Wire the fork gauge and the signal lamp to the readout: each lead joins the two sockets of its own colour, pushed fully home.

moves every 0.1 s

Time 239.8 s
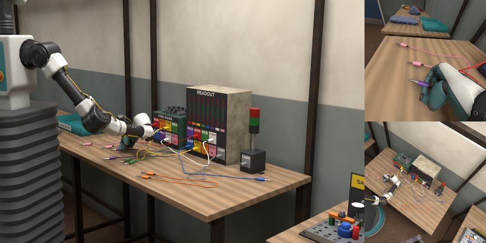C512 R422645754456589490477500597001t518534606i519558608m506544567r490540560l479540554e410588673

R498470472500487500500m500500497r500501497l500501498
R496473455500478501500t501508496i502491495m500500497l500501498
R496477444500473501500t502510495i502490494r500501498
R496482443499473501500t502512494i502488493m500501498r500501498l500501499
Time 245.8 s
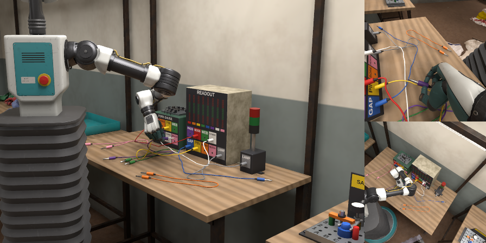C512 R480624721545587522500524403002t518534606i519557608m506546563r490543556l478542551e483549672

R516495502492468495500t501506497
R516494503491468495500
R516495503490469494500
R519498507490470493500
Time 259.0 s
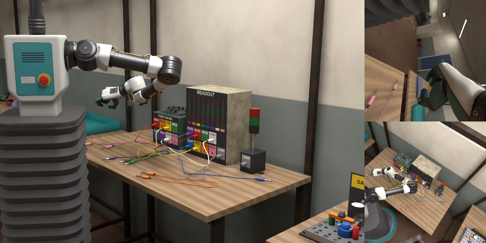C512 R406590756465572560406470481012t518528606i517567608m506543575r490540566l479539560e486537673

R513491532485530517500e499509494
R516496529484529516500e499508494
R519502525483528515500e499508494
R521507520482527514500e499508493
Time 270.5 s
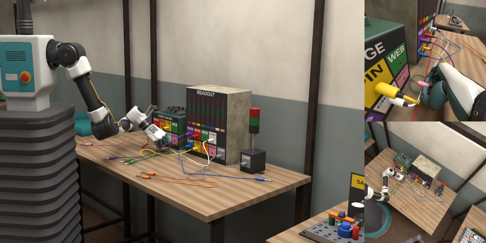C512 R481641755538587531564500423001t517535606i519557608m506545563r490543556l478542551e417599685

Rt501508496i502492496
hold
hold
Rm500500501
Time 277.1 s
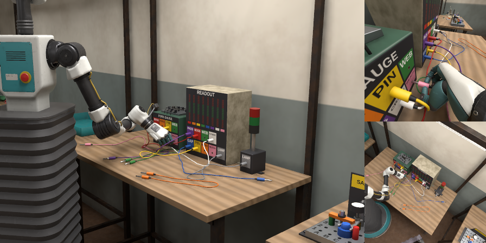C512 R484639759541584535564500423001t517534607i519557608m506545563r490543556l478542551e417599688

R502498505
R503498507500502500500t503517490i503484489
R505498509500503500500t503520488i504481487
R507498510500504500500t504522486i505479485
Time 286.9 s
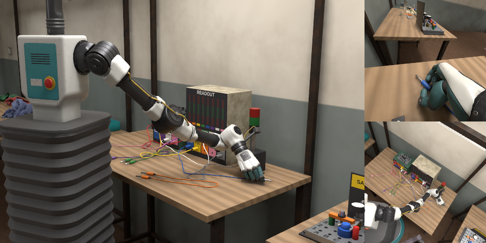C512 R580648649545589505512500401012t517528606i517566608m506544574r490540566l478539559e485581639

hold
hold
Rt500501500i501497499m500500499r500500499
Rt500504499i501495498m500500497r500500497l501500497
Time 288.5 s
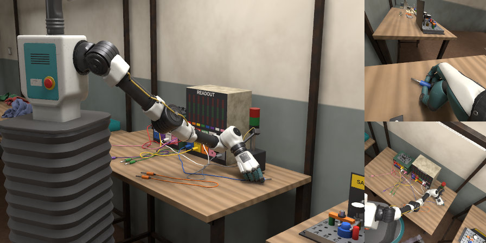C512 R580648648545589505512500401002t518535605i519559607m506543566r490540559l479539554e485581640

Rm500500497r500501497l500501498
hold
R498495500500499500500t501506498i501493497m500501498l500501499
R495486500t501510495i502490494r500501499l500501499
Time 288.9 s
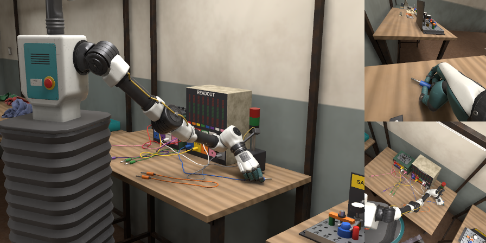C512 R580647649545589505512500401002t517534606i518558607m506544563r490541557l478541552e485581639

R491477501501499499500t501508496i501492495m500501499
R483475502501497499500t501507497i501493496r499501499l500501499
R475476502500495500500t502509496i502491495r499501499
R466478504500494500500t502511495i502490494r500502499
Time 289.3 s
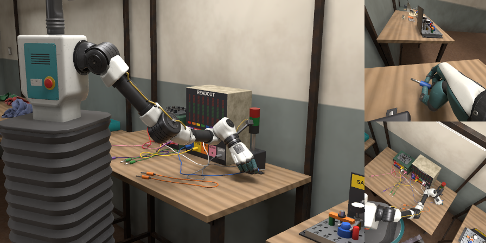C512 R572638650545589508517500401002t517535605i519558607m506545563r490542556l478542551e482586624

R459480506500493499500t502512494i502488493
R453482507500492499500t503514493i503487492
R449481507500490499500t503515493i503486491
R447481508501490499500
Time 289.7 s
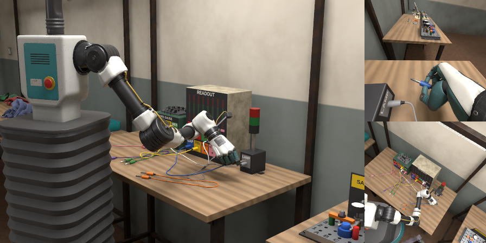C512 R552630653546588514530500405001t517535605i519558607m506545563r490543556l478542551e476588607

R447482508501490499500t502516492i503484490
R453484507500491500500
R460486507500493500500
R470490506500495500500
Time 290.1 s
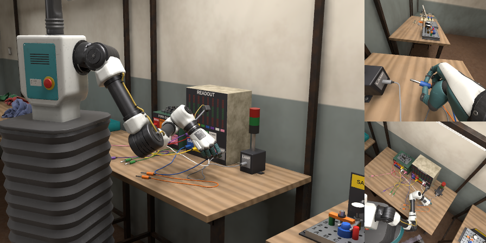C512 R534624655544587520540501409001t516535605i520558607m506545563r490543556l478542551e468591598

R479493505500496499500
R488495503t504513493i502486491
R494497502500499500500t503509496i500490494m500501499
Rt503506498i501493496
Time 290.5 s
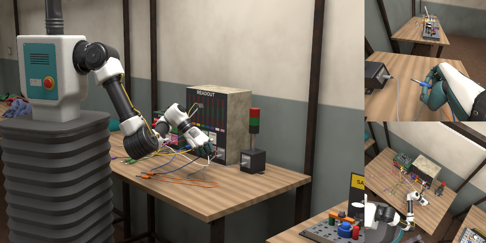C512 R529623656544587521543500410001t517535606i518558607m506545562r490543556l478542551e464593598

hold
Rt502507497
Rm500500501
hold
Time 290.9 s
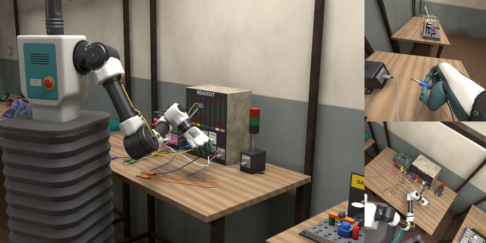C512 R529623656544587521543500410002t518534606i519558607m506546562r490543556l478542551e464593598

R500499502
hold
hold
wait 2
B502505502
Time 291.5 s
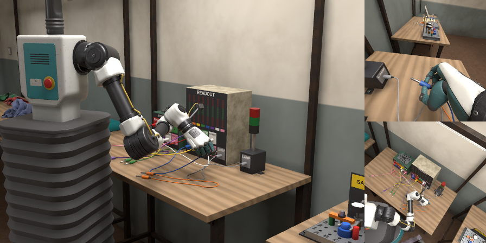C512 R530623656544587521543500410002t518534606i519558607m506546563r490543556l478542551e464593598

B506514506
B511525511
B515534515
B519542518
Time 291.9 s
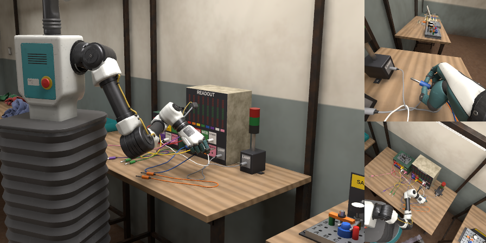C512 R522623667543587523546500411002t518534606i519558607m506546563r490543556l478542551e457594608

B522550521
B524556524
B525559526
B526561526
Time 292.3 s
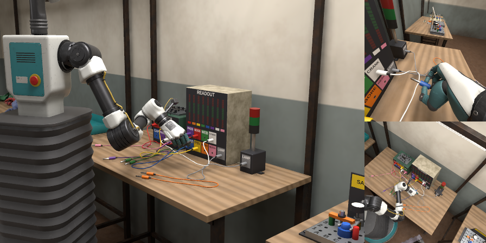C512 R501623695542587525552500414002t518534606i519558607m506546563r490543556l478542551e441594631

B527563527
B527562527
B526560526
B524556524
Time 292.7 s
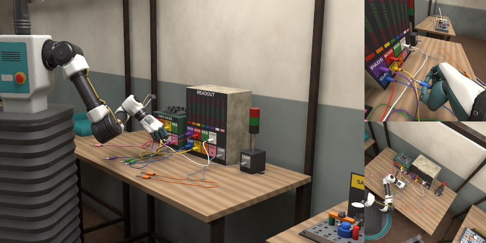C512 R476623725540587529558500419002t518534606i519558607m506546563r490543556l478542551e422594655

B522552522
B519545520
B516536516
B512527512
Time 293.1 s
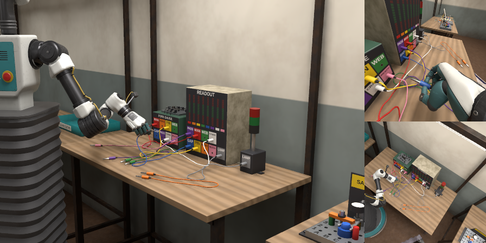C512 R455623745538587531563500422002t518534606i519558607m506546563r490543556l478542551e406593673

B508518508
B504508504
hold
hold
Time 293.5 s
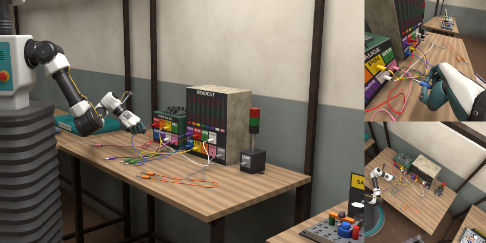C512 R450623750538587531564500423002t518534606i519558607m506546563r490543556l478542551e402593677

hold
hold
hold
hold
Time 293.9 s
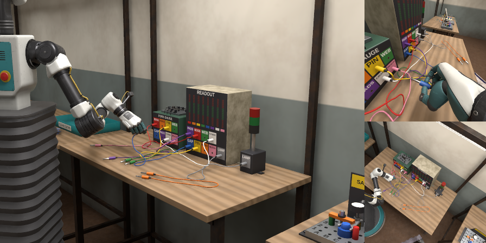C512 R451623750537587532564500423002t518534606i519558607m506546563r490543556l478542551e401594677

hold
hold
hold
hold
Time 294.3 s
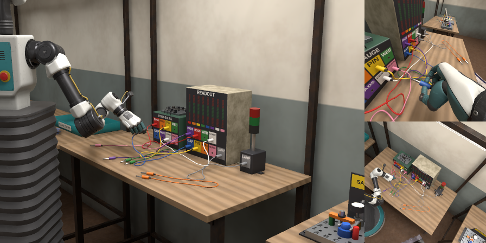C512 R451623750537587532564500423002t518534606i519558607m506546563r490543556l478542551e401593677

R493500510
R485503521
R477507533
R473510541t501507498i501492495
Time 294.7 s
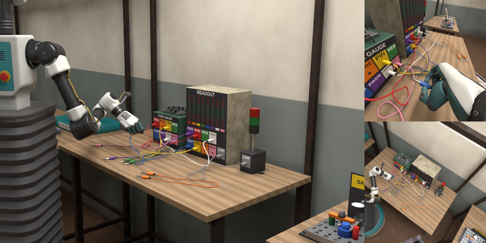C512 R447624755537587532564500423002t518534606i519558607m506546563r490543556l478542551e391600686

R479516546
R491521546
R511525539t502508497i502492495
R526525531t503510496i502490494
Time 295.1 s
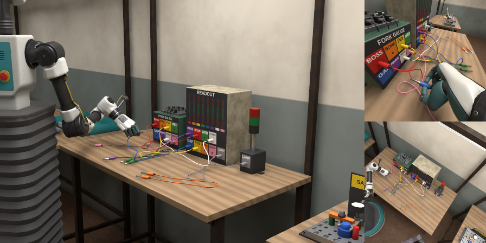C512 R442634776538587531564500423002t517534607i519558607m506546563r490543556l478542551e381602706

R532521522t503512495i503489493
R528515516t503514494i503487492
R520509512t503515493i501485490
R512503508t503517490i499485491
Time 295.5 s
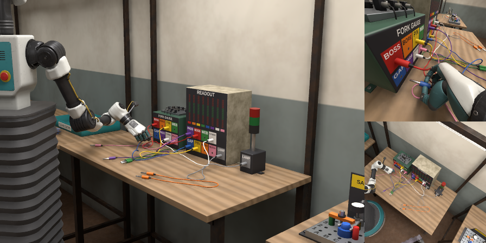C512 R454642784537587531564500423001t517535607i518558607m506546563r490543556l478542551e386598716

R506499504t502515491i503486492
R503499501t501510494i502490495m500500499
Rt501507496i502492496
hold
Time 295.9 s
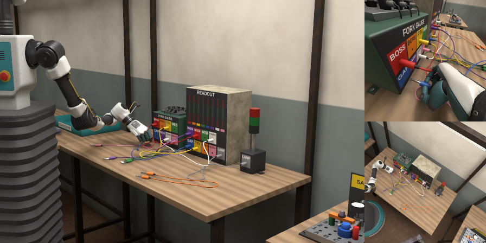C512 R456642785537587531564500423001t517535606i518558608m506546562r490543556l478542551e387597717

hold
Rm500500501
hold
R498498499
hold
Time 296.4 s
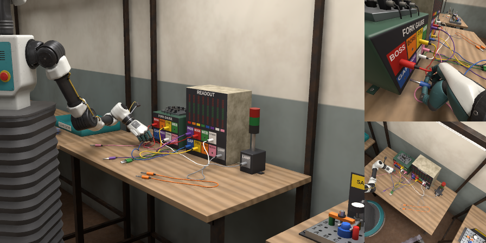C512 R456642785537587532564500423002t517535606i520558608m506546563r490543556l478542551e387597717

hold
hold
R500498500
R502497502
R503497503
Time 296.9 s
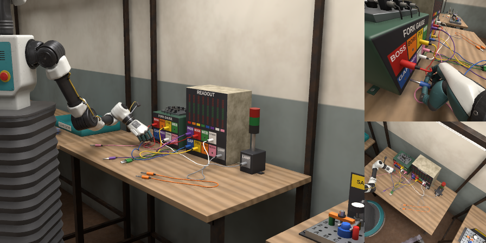C512 R456642786537587532564500423002t517535606i520558608m506546563r490543556l478542551e387597717

R503498504
R503498503
R504497503
R503497503
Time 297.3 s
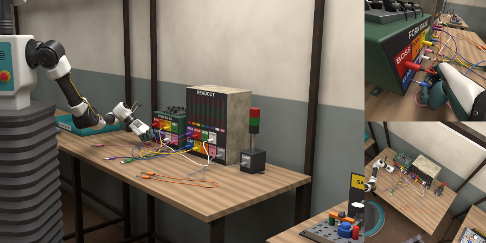C512 R458642787537587531564500423002t517535606i520558608m506546563r490543556l478542551e388596719

R501496503
R499495502t501509496
R498494502t502510495i501490495
R498494503t502512494i501488493
